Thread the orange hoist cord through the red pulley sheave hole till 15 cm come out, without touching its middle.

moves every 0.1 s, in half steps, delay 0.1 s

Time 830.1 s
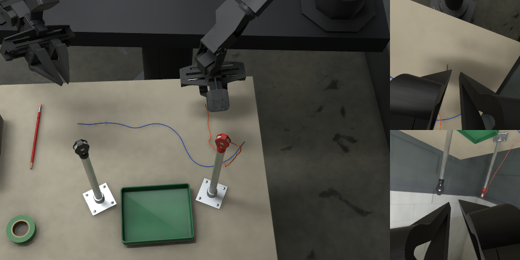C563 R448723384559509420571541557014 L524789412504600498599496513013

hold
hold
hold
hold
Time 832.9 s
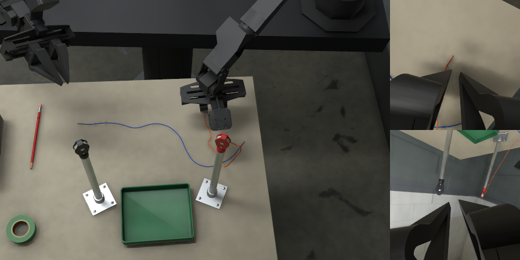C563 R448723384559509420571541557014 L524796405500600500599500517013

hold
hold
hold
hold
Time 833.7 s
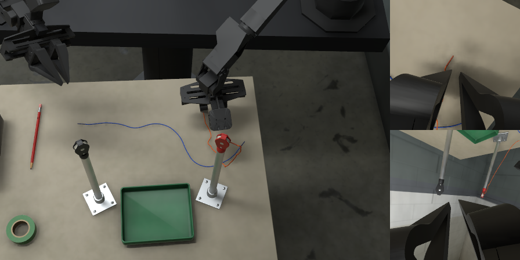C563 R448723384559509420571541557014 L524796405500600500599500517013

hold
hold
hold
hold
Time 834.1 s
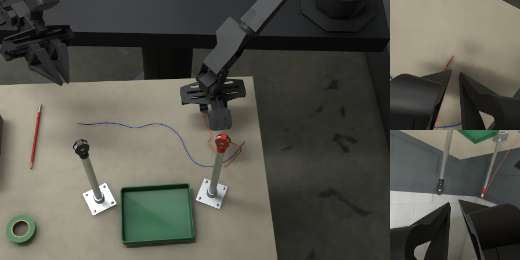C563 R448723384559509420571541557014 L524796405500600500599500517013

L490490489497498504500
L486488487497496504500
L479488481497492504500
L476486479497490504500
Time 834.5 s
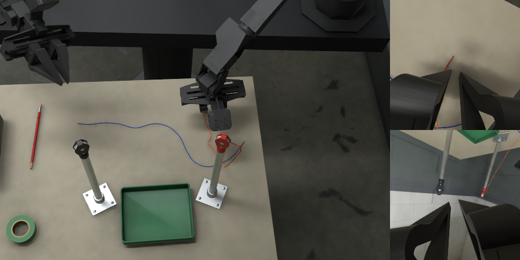C563 R448723384559509420571541557014 L523796404500600500598500518013

L477486480497490504500
L478486482497492504500
L482486487
L486486489499496503500
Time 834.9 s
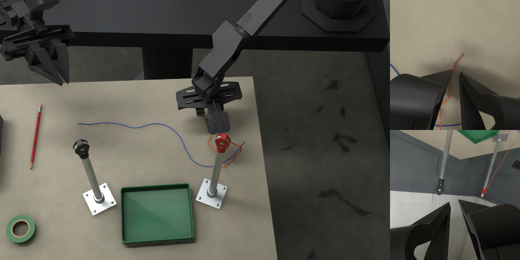C563 R448723384559509420571541557014 L521796402500600500597500523013

L487486491
hold
hold
hold
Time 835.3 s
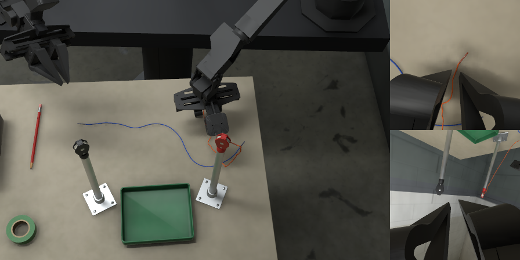C563 R448723384559509420571541557014 L520796401500600500597500524013

L494490496
L496494497
L496500497
L497502499
L497502499
L497502499
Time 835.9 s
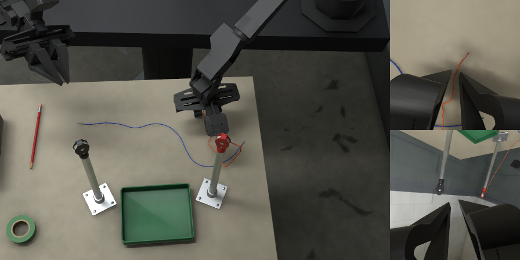C563 R448723384559509420571541557014 L520797401500600500597500524013

hold
hold
hold
hold
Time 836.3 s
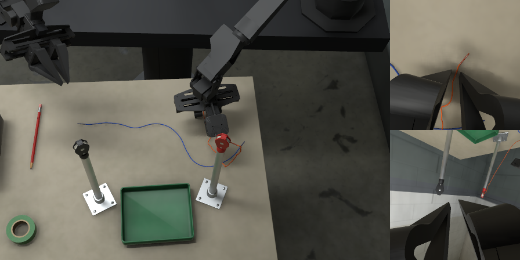C563 R448723384559509420571541557014 L520798402500600500597500524013

L496496497
L496498497
hold
hold
L496498497498498501493
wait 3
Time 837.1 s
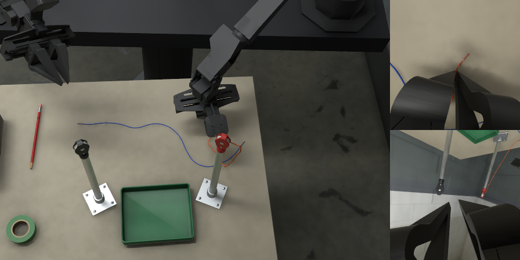C563 R448723384559509420571541557014 L520798401499600500597501525001

hold
hold
R506480499496500497497 L495478494495500503500
R514484497498498496500 L491456491494500505500
R526484494499496494500 L490426494492500506500
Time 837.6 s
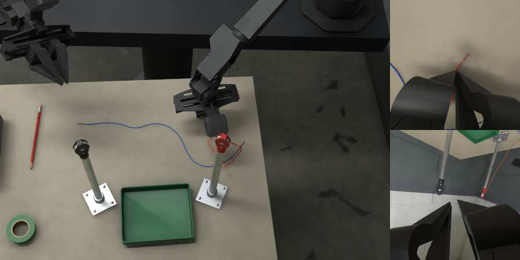C563 R449723384559509420571541557011 L520798401500600499597501525001

R537484488503494492500 L489394496
R542480485504494489500 L489364501
R545480486504494489500 L488350504491500509500
R545480486503494492500 L490352507492498511500
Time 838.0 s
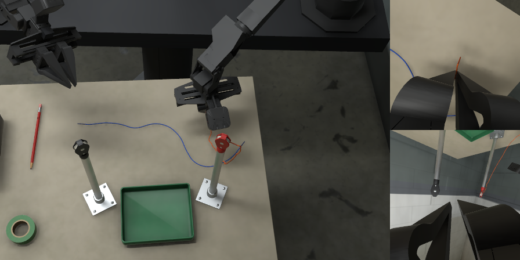C563 R454724382561509422571536560011 L520786403500600499597500525001

R545480486503494492500 L492358506494492514500
R544478484504494491500 L495362503495482521500
R545478484504494489500 L498364496495472530500
R545478484504494489500 L502364490493464535500
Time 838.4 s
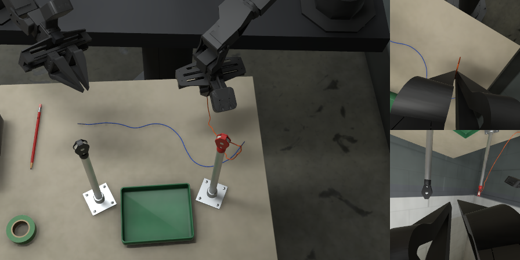C563 R460724380564510424571530564011 L520770405494600499595506532001

R545480484502494490500 L508366485495460538500
R544480484502494490500 L511372486495460538500
R544480484503494492500 L511376486495460538500
R545478484504494491500 L510378484495460538500
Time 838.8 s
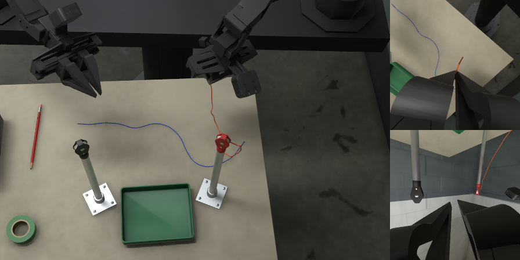C563 R466724377567510426570525567011 L521755402477597496582522552001

R546478485504494491500 L512380483495460538500
R546476485502494490500 L515382477495460538500
R545476486502494490500 L521382471494460537500
R545476486502494490500 L527386464494460537500
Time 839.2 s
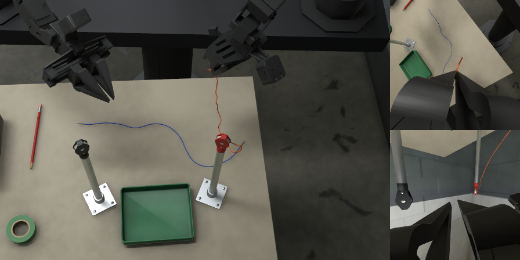C563 R473723375569510428569519569011 L523741399462592489563534569001

R545478486502496490500 L531392460494460537500
R545478486502496490500 L535398453494460537500
R545478486502496490500 L539404449492460538500
R544476484504496489500 L543414442492460538500
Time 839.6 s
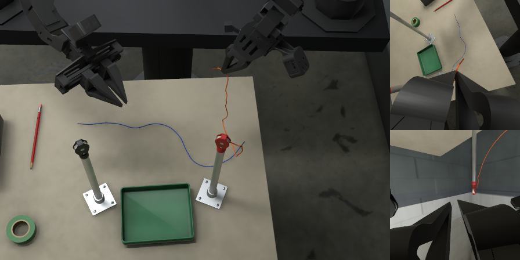C563 R479724373571510430569514571011 L528730391451585480540543581001

R542476485502496490500 L547422438492460538500
R542476485502496490500 L550440430496460536500
R543474487502496490500 L552456426498460535500
R543474487502494490500 L549470424498460532500
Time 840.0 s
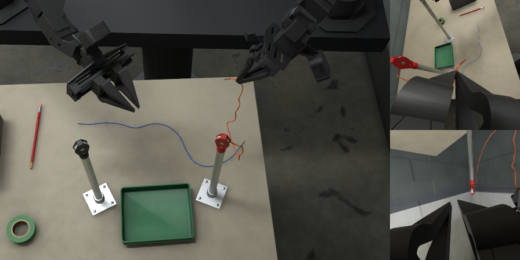C563 R485723370572509432568509573011 L535724380442575468513547587001

R543474487502496490500 L544480424498462532500
R543474487501496488500 L537480423498462532500
R543476487499496489500 L533480418498462532500
R544476489501496488500 L528480414498462530500
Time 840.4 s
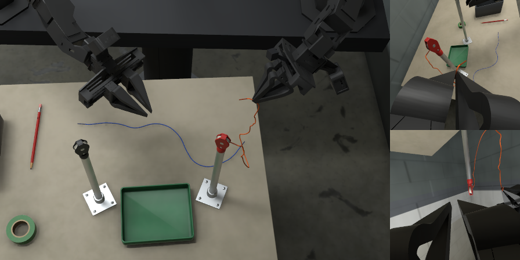C563 R491723368574508433567503574011 L541722368439566456486547587001

R543474487501496488500 L520480411495464530500
R537474490 L507480418494472523500
R532472493498498492500 L495482428495480516500
R524474494499498494500 L488482446
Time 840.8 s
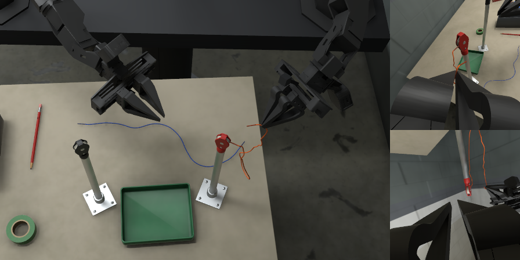C563 R497723365575507434566499575011 L543723355440558446466543584001

R519474497 L489480461
R513474498497498495500
R506474499 L495478489
hold
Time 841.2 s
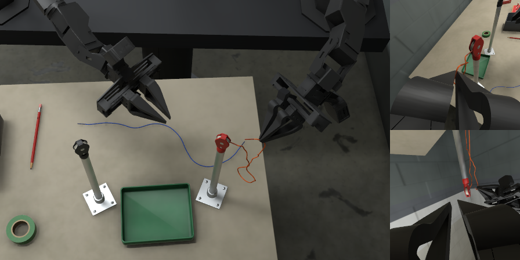C563 R499724365576507435565498576011 L542723351440558444464543583001

hold
hold
hold
hold
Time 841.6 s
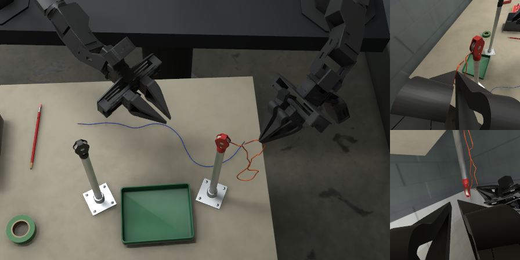C563 R499724365576507435565498576011 L542723350440558444464543583001

hold
hold
hold
hold
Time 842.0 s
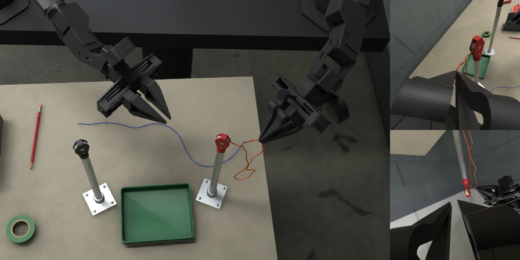C563 R499724365576507435565498576011 L542723350440558444464543583001

hold
hold
hold
hold
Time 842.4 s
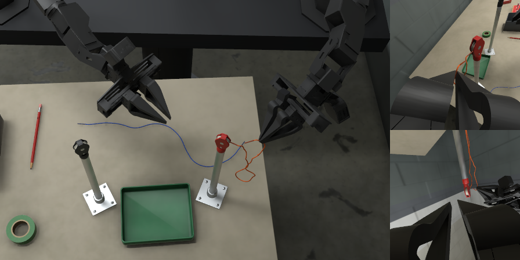C563 R499724365576507435565498576011 L542723350440558444464543583001

hold
hold
hold
hold
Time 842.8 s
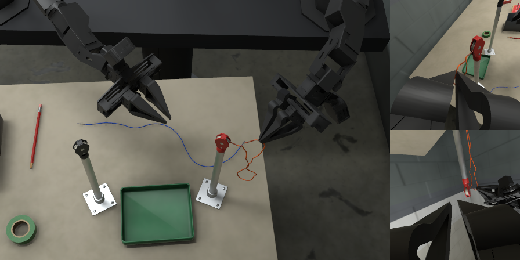C563 R499724365576507435565498576011 L542723350440558444464543583001

hold
hold
hold
hold
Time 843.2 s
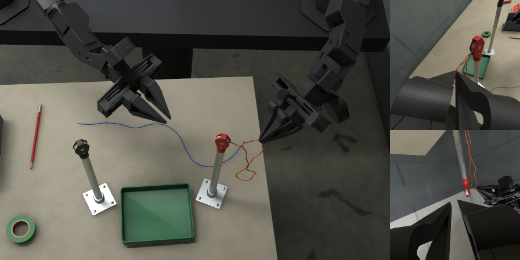C563 R499724365576507435565498576011 L542723350440557444464543583001

hold
hold
hold
hold
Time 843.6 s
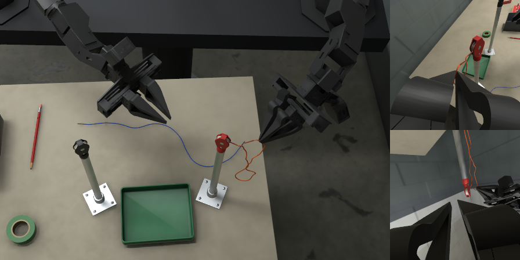C563 R499724365576507435565498576011 L542723350440557444464543583001

hold
hold
hold
hold
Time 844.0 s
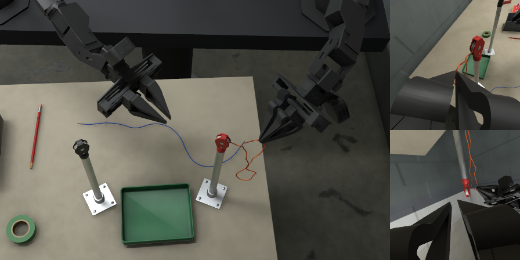C563 R499724365576507435565498576011 L542723350440557444464543583001

hold
L495480496495500507500
L494482492495500512500
L489482488490502521500
L487486484486504530500
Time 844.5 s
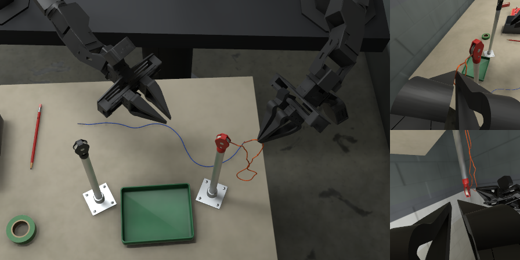C563 R499723365576507435565498576011 L541722350437554444463543582001

L486486480482504536500
L486486480484504539500
L486486482488502538500
L490486485491502531500
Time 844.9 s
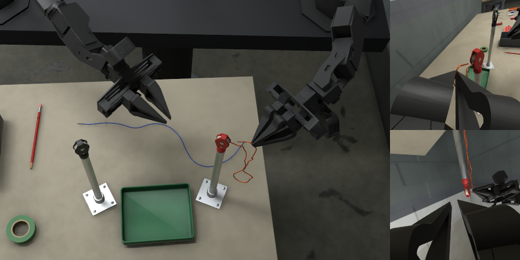C563 R499723365576507435565498576011 L538722347427537443459543580001

L494486488493500526500
L497486490496500518500
hold
hold
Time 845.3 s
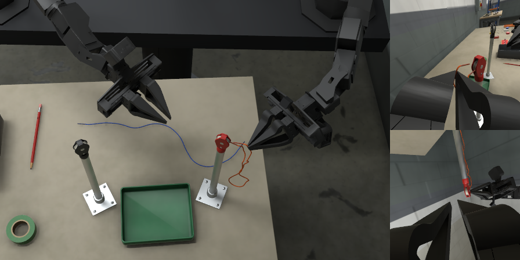C563 R499723365576507435565498576011 L537722346423528443456541580001

hold
hold
hold
hold
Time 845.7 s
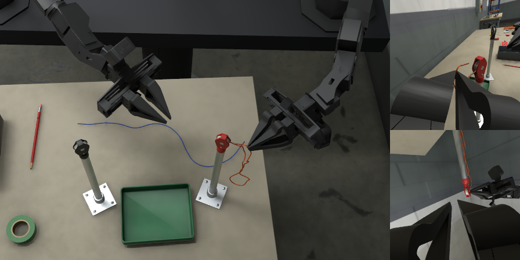C563 R499723365576507435565498576011 L537722346423527443455540580001

hold
hold
hold
hold
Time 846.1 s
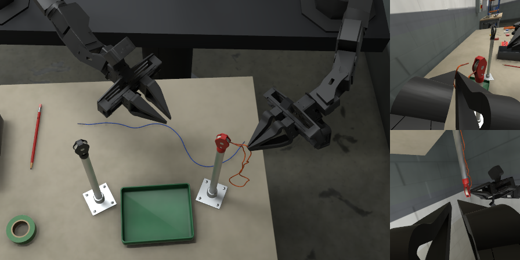C563 R499723365576507435565498576011 L537722346423527443455540580001

hold
hold
hold
hold
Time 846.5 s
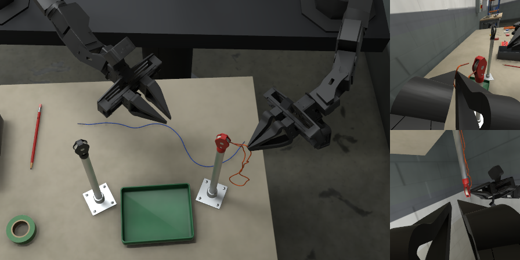C563 R499723365576507435565498576011 L537722346423527443455540580001

L501474502495500503500
L500462504492500502500
L500458509
L498454514491502500500
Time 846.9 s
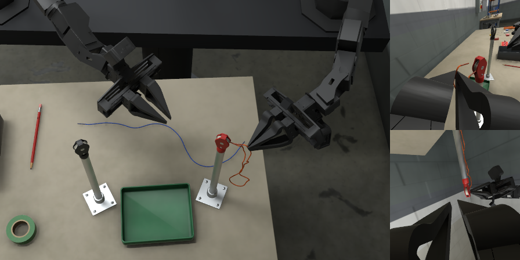C563 R499723365576507435565498576011 L537722346423527443455540580001

L496454518
L493454522492502502500
hold
L495452516493502504500
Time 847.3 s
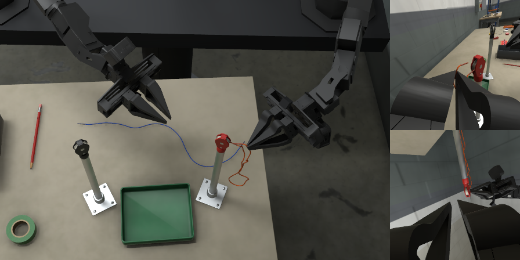C563 R499723365576507435565498576011 L536723347422528444457541580001

hold
hold
hold
hold
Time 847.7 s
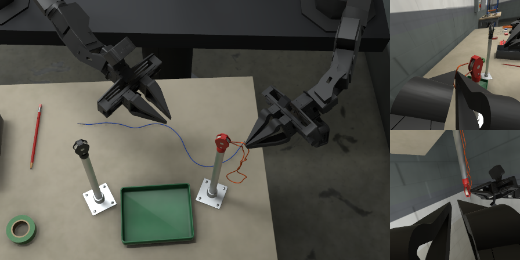C563 R499723365576507435565498576011 L536723347422528444457540581001

hold
hold
hold
hold
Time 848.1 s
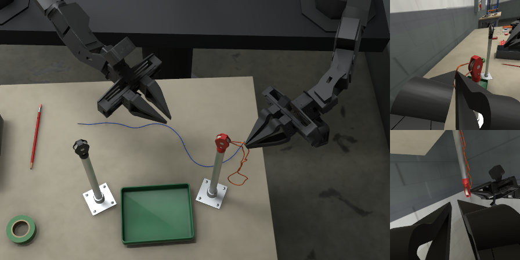C563 R499723365576507435565498576011 L536723347422528444457540581001

hold
hold
hold
L498454510495500503500
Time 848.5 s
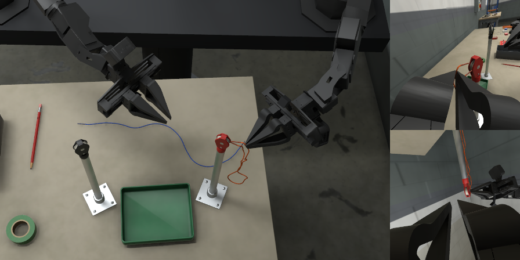C563 R499723365576507435565498576011 L536723347422528444457540581001

L496456511
L494458510
L488456513492502502500
L486456512
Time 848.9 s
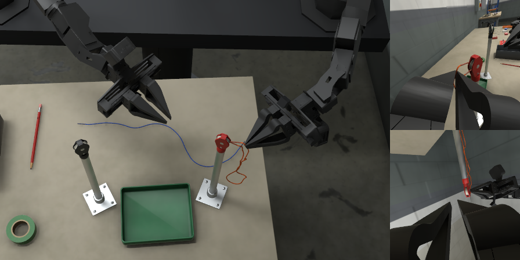C563 R499723365576507435565498576011 L535723348422529444457539581001

L488456511
L488456508
L494456505490500503500
L496456505
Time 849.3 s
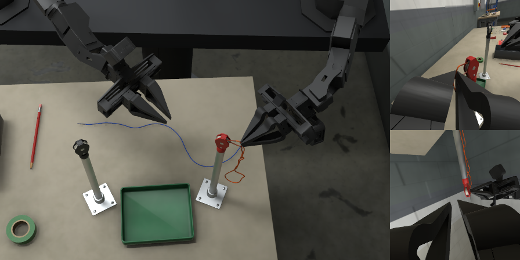C563 R499723365576507435565498576011 L533723348422530445457539581001

L497456504
hold
L497456504
hold
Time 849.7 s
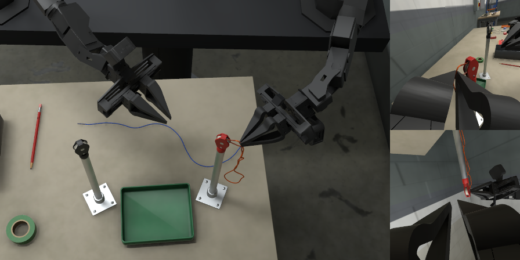C563 R499723365576507435565498576011 L533723348422530445458540581001

hold
L497458504493500504500
L496462502496500505500
L496466502
L496472502
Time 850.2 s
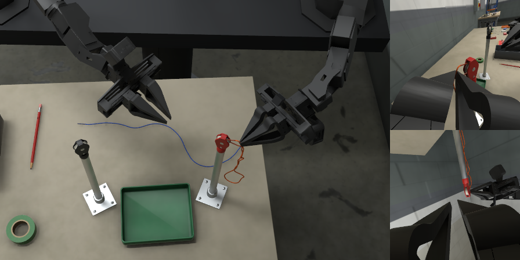C563 R499723365576507435565498576011 L533723348422529445457539581001

L495478503496500502500
L494482501
L496480500496500500500
L496476500493500499500
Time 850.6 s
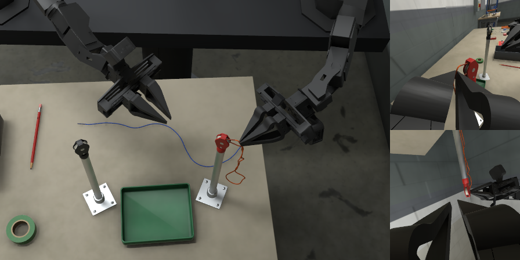C563 R499723365576507435565498576011 L533723349422529445457539581001

L498470501
L498464501491500500500
L496458502
L497454504490500503500
